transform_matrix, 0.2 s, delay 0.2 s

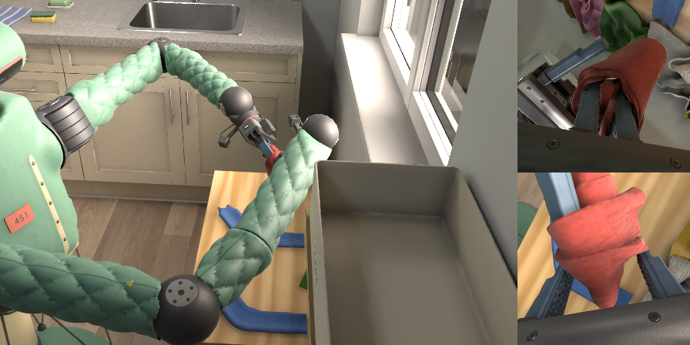R 649 338 167, -42 32 -85, 60 80 0, 67. L 626 349 194, 72 -54 -44, 19 76 -62, 10. Camera 897 -750 933, -23 79 -56, 96 29 3
right matrix: -0.679 0.601 -0.421 0.649 0.510 0.799 0.317 0.338 0.527 0.001 -0.850 0.167; gripper: 0.067
left matrix: -0.670 0.191 0.717 0.626 -0.362 0.759 -0.541 0.349 -0.648 -0.622 -0.440 0.194; gripper: 0.010

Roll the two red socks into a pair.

right matrix: -0.679 0.601 -0.422 0.678 0.511 0.799 0.316 0.316 0.527 -0.001 -0.850 0.205; gripper: 0.072
left matrix: -0.671 0.150 0.726 0.626 -0.411 0.740 -0.533 0.349 -0.617 -0.656 -0.435 0.193
